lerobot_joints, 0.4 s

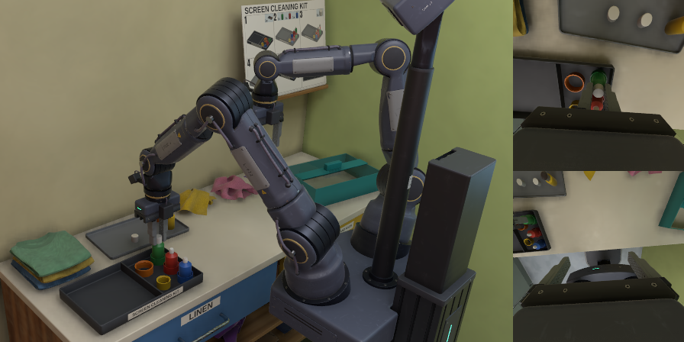R joints -52 27 -10 85 -10 83 45, 376 28 292, 0 0 -100, 0 -100 0, 110. L joints 7 28 -6 101 -23 49 3, 456 314 78, 0 0 -100, 1 -100 0, 21. Torso joints 502. Base. Camera -550 1070 854, 61 -68 -41, -72 -69 7
{"right_j1.pos": -51.7, "right_j2.pos": 27.1, "right_j3.pos": -10.0, "right_j4.pos": 84.6, "right_j5.pos": -10.3, "right_j6.pos": 82.5, "right_j7.pos": 44.9, "right_grip.pos": 100, "left_j1.pos": 6.7, "left_j2.pos": 28.2, "left_j3.pos": -6.3, "left_j4.pos": 100.5, "left_j5.pos": -22.6, "left_j6.pos": 49.2, "left_j7.pos": 2.9, "left_grip.pos": 19, "t1.pos": 501.8, "forward.pos": 0.0, "left.pos": 0.0, "turn_left.pos": 0.0}

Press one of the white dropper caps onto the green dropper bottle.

{"right_j1.pos": -51.7, "right_j2.pos": 27.1, "right_j3.pos": -10.0, "right_j4.pos": 84.7, "right_j5.pos": -10.3, "right_j6.pos": 82.4, "right_j7.pos": 44.8, "right_grip.pos": 100, "left_j1.pos": 6.8, "left_j2.pos": 28.6, "left_j3.pos": -6.3, "left_j4.pos": 100.6, "left_j5.pos": -22.7, "left_j6.pos": 48.7, "left_j7.pos": 3.0, "left_grip.pos": 0, "t1.pos": 502.0, "forward.pos": -0.2, "left.pos": 0.0, "turn_left.pos": 0.0}
